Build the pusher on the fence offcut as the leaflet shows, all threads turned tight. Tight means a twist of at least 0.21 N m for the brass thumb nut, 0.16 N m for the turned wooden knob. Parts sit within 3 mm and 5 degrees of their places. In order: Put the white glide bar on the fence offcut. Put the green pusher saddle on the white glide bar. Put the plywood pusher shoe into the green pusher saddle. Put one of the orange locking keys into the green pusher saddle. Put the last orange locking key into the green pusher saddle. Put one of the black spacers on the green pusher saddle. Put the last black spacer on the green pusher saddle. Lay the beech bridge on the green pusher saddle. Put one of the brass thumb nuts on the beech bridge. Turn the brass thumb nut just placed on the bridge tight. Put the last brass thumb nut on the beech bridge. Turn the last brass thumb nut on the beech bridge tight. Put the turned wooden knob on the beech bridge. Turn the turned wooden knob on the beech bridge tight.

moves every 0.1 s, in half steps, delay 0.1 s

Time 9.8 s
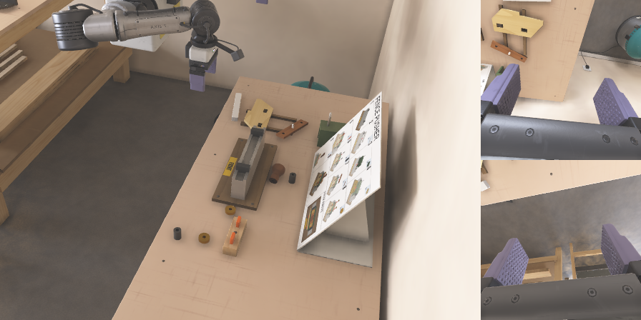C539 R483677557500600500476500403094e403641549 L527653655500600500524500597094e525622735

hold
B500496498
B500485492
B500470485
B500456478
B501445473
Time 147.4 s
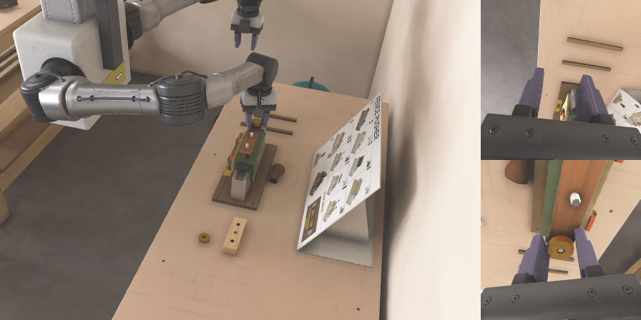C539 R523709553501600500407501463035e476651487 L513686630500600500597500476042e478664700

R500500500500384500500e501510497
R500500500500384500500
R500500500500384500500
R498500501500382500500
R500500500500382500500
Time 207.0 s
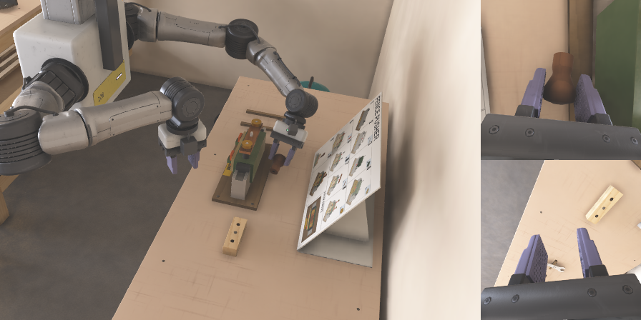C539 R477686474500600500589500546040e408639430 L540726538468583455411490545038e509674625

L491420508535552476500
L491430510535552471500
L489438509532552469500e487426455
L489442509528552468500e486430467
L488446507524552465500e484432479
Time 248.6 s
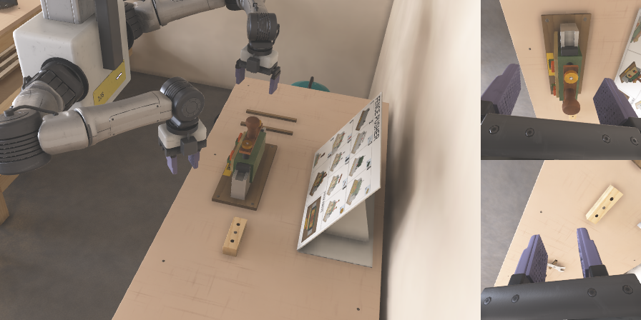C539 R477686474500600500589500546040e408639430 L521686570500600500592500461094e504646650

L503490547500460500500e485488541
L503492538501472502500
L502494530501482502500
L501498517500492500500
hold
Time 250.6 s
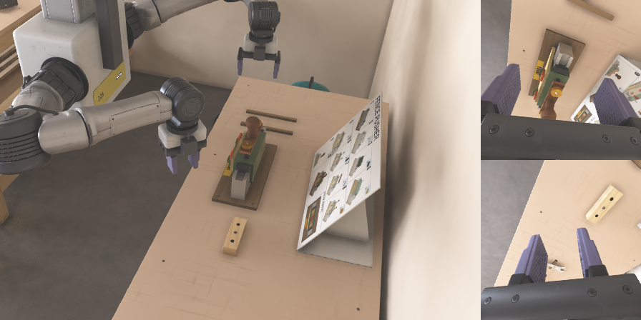C539 R477686474500600500589500546040e408639430 L522683582500600500600500494094e501645661

done
